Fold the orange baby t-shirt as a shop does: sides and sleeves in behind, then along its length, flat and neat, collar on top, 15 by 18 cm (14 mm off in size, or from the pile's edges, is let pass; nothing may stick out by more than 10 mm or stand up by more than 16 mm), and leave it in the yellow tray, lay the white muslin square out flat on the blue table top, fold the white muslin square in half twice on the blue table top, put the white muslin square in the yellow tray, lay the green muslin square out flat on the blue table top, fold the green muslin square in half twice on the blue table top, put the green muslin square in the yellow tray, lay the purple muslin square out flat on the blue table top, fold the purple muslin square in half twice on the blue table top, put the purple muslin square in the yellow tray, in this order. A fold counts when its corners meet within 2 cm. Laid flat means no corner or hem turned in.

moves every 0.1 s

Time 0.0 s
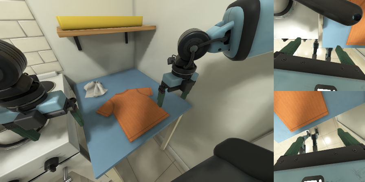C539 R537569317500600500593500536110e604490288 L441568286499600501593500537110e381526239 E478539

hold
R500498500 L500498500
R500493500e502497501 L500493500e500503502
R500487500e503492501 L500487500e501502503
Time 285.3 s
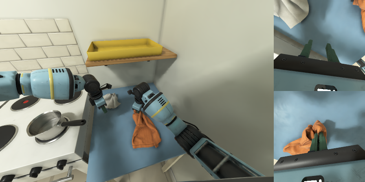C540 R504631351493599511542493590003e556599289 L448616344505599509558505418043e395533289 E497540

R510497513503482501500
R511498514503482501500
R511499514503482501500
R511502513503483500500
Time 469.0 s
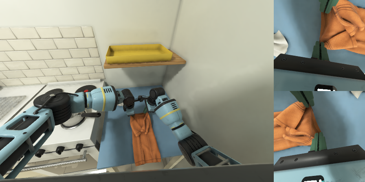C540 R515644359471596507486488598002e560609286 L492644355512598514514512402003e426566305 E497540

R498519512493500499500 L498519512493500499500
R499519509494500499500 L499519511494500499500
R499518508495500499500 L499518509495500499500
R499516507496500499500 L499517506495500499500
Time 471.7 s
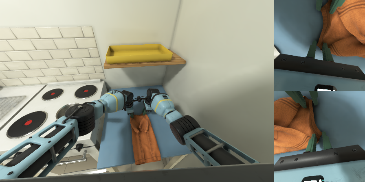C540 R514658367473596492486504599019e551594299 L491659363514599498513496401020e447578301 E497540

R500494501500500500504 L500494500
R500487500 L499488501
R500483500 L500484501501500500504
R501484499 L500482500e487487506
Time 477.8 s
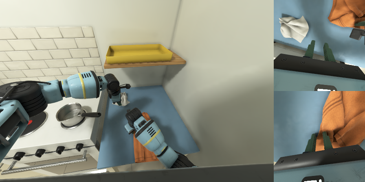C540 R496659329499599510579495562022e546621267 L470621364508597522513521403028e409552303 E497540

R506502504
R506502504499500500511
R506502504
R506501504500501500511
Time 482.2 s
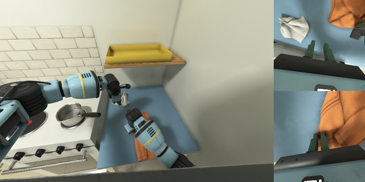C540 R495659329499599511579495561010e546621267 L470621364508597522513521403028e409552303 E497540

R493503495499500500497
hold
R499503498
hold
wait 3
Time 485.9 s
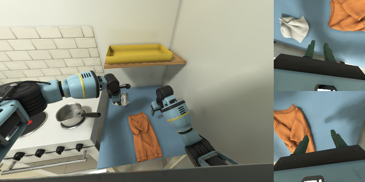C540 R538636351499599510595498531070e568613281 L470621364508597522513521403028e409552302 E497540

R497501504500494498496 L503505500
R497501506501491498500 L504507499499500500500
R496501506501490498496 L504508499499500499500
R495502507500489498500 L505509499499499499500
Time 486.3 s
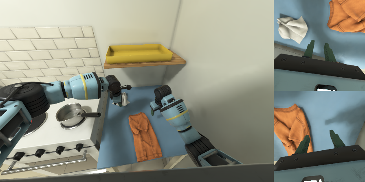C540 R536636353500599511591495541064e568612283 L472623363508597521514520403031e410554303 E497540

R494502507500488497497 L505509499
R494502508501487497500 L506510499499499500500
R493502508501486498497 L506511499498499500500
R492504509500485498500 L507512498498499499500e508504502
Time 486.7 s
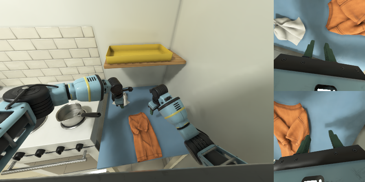C540 R533637356502599512581491558058e568609286 L474628363508598519516518403031e413556303 E497540

R491504509500484498496 L507512499499499499500
R491504509500483499500 L506512499499498499500
R491505509500482500497 L507514498498498500503
R490505509500482500500 L507514499498499500500
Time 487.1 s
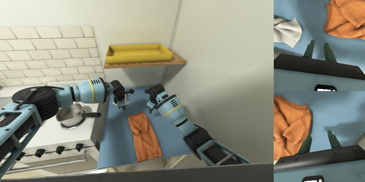C540 R530639360501599512563490577051e567606290 L477633363509598517518515403032e417559304 E497540

R490506508500482500500 L507514499498499499500
R489506508500482500500 L507513499498498499500
R489506508500482500495 L507513499
R488506507500482501500 L507512499498499500500
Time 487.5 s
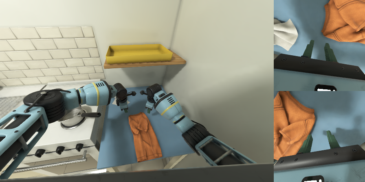C540 R526642363499599512544490589046e566602293 L480638362509598515520513403034e421563304 E497540

R489507506500483501497 L506513498498499499500
R489507506500483502500 L506513499498498499500
R489507505500483504500 L506512500
R489508505499484505500 L506511499498499500500
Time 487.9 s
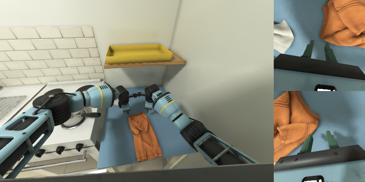C540 R521645366494599510519491598043e564600295 L482644362510599512522510403034e425567304 E497540

R489508504498485505497 L505511499498499499500
R489508503498486506500 L505510500498499499500
R489508503498487506500 L504510500498499500503
R491507503499488506500 L504508499499499500500
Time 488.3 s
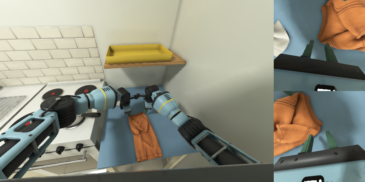C540 R516648367484599505498494600040e561597297 L484648362510599509524507403036e429570304 E497540

R491507502499489506500 L503507499499499500500
R492507501498490505500 L503507499499499499500
R493505501498491504497 L503507500499499499500
R494505501499492504500 L502506500499499500500
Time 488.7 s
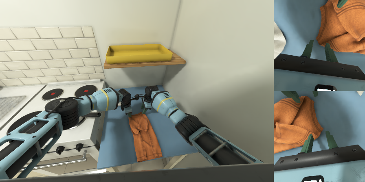C540 R512651369475597499480496598037e558594299 L486652361511599508525505403037e431572304 E497540

R495505500499493504500 L502504500
R497502500 L501502500499500500500
hold
hold
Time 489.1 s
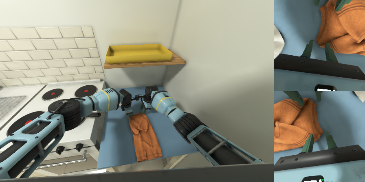C540 R510653369472596496474496597037e556593300 L486653362511599506526503403037e433573303 E497540

hold
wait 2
R501502502501500500500 L500502502501500501500
R501505503503500500500 L501505503502500502500
R500507503504500501500 L501507503502500502500
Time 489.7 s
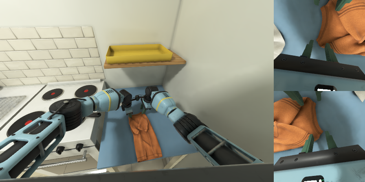C540 R511654369472596498474495597037e556593300 L487654362510599508526505403037e434574303 E497540

R500508503503500501500 L501508503502500501500
R500508503 L500508502
R500508501 L500509501
R500508500 L500508501
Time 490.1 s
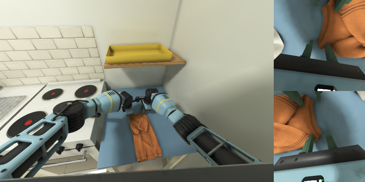C540 R511657370471596500474492596037e556594299 L487658363509599509525507404037e436576303 E497540

R500506500 L500506500
R499503500 L500504500e502498501
Le502498501
hold
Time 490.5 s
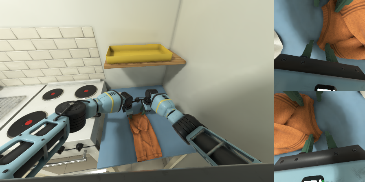C540 R511658370471596501474492596037e555594299 L487659363509599509525507404037e437575303 E497540

hold
hold
R502502500500501500500 L501504500500501500500
R503502499499502500500 L502504500499501500500
R505502498498502500500 L504504499498502500500
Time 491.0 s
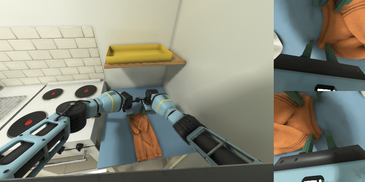C540 R511658370471596500476492597036e555594299 L487659363509599508525505403037e438576303 E497540

R506502497497503499500 L506504499498503499500
R507502497496504499500 L507504499498503499500
R507503497496504499500 L506504499497504499500
R506502497497503499500 L507504499497504499500
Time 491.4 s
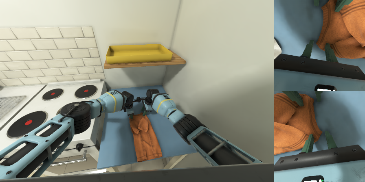C540 R513659369472596497480497598037e556594299 L489659363510599504521502402037e443577302 E497540

R506502497497503499500 L506503500498503500500
R506502497497503499500 L506503499498502500500
R505502498498502500500 L504503500498502499500
R503502499499501500500 L502503500
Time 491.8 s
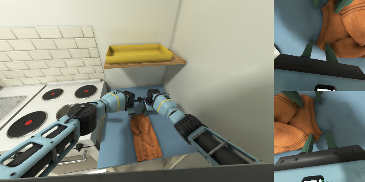C540 R515659368473596494484501599037e557594299 L491659363510599499516498401037e449577301 E497540

hold
hold
R501502499500500500495 L501503499500500500495
R502502498500500500490 L501503497500500500489
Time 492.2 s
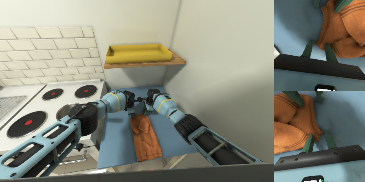C540 R515659367473596494484502599036e557594299 L491659363511599499515497401037e449578301 E497540

R502502497
R501502497500500499495 L500503498501500500493
R501502497 L501503497
R501502498500500500494 L500503497500500500495
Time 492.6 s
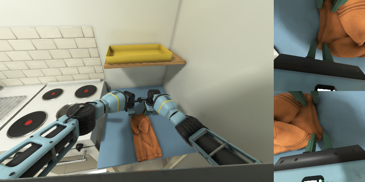C540 R516659366473596494484502599021e558596298 L492659362511599499515497401019e447577302 E497540

R501502497 L500503496500500500500
R501502497500500500494 L500503497500500500495
R501502497 L500503497
R501502497500501500497 L500503497500500500497
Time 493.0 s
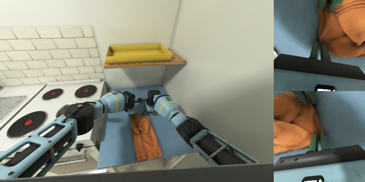C540 R516659365473596494484502599010e559597297 L492659361511599499515497401009e445577302 E497540

R501502497 L500503496
R501502497500500500495 L500503497
R501502497 L500503496
R502502497 L500503496
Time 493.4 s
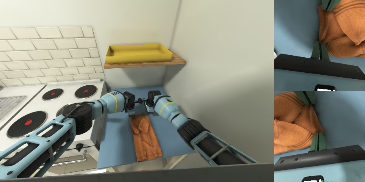C540 R516659364473596494484501599002e561599296 L492659359511599499515497401004e443577302 E497540

hold
hold
hold
R501496499500500500500 L500498499501499500500
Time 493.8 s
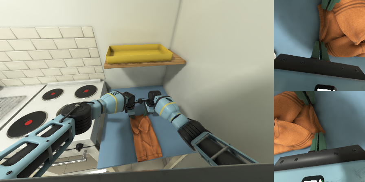C540 R516659363473596494484501599002e561599296 L492659359511599499515498401004e443577302 E497540

R501490499501499500500 L501491499502499500500
R502484499503499501500 L501484499503499501500
R503480498504499501500 L502479498504499501495
R503479495504499501500 L502478496505499500500
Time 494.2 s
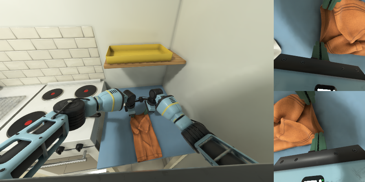C540 R517651362472596499483496598002e565601294 L493652358510599505517503402003e437573304 E497540

R502478494504500501500 L503478494504500500500e483482505
R502480491503500501500 L503480491504500500500e485482504
R504483489503500500500 L503482489503500500500
R503486490503500500500 L503485489503500500500
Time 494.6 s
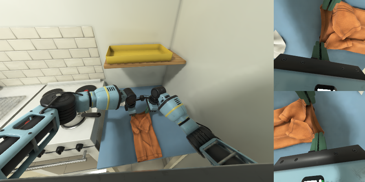C540 R518643358472596504483490598002e571605291 L494643354510599511517509402003e430566305 E497540

R502490491 L502490490502500500500
R501495494 L501495495
R501498498500500501500 L500498499
hold
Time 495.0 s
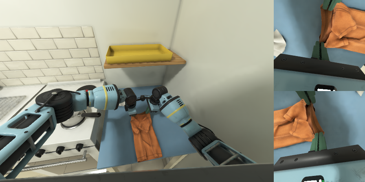C540 R519641356471596505483490598002e573606289 L494641352510599512517511402003e428564305 E497540

R500501500500500500500
hold
R499500501e492504498
Re484508494
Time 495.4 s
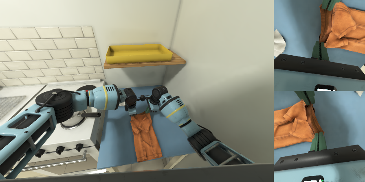C540 R519641357471596505483490598002e572606289 L494641352510599512517510402003e428564305 E497540

Re480510492
R500501499e480508492
Re479508492
hold
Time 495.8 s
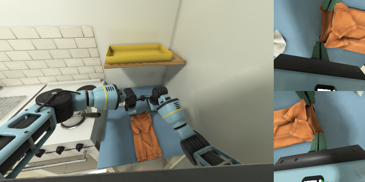C540 R519641357471595505483490598002e563610285 L494641352510599512517511402003e428564305 E497540

hold
Re497500499
hold
hold
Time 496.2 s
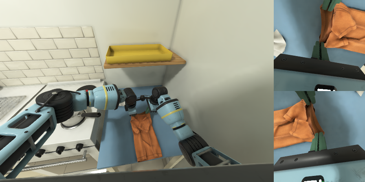C540 R519641357471596505483490598002e562611285 L494641352510599512517510402003e428564305 E497540

hold
hold
hold
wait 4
R500496497501500500500 L501497497501500499500
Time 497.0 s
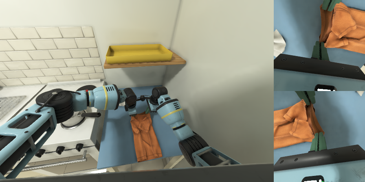C540 R519641356471596505483489598002e562611285 L494641352510599512517510402003e428564305 E497540

R501493494 L501493494502500499500
R502490491502500500500 L502489492502500499500
R502488490502500501500 L502488490502500500500
R503487488503499501500 L503486488503500500500
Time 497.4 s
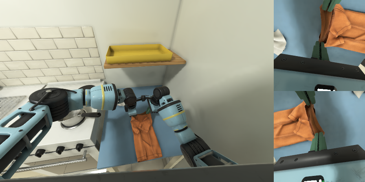C540 R519636353470595508483486598002e563613282 L495636348511598516517514402003e425561305 E497540

R503485487503499500500 L503485486504500500500
R503484485503500500500 L503484485504500500500
R503482484504500501500e510506492 L503482484504500500500
R504482483504500501500e517504493 L504482483504500500500
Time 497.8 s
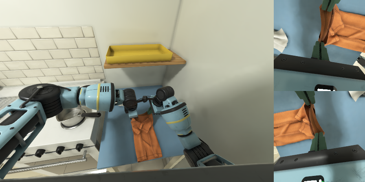C540 R521630347470594513483481597002e567615279 L497630342511597521517519403003e421557305 E497540

R504482482504500501500e521502495 L504482482504500501500
R504484481504500501500e522501495 L504484481504500501500e499486501
R504488480503500501500e522501495 L504487481503500501500e500487501
R503489481503500501500e522499495 L503489481503500501500
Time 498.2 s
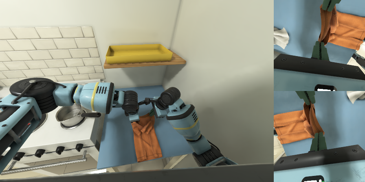C540 R523622337469593520483474595002e576616276 L498622333510596527517526405003e420551306 E497540

R503490482503500501500e522497496 L504491481503500501500
R503492483503500501500e522496496 L504493482503500501500
R503495484e521496497 L503494484502500500500
R503496487502500500500e518496498 L502495487502500500500
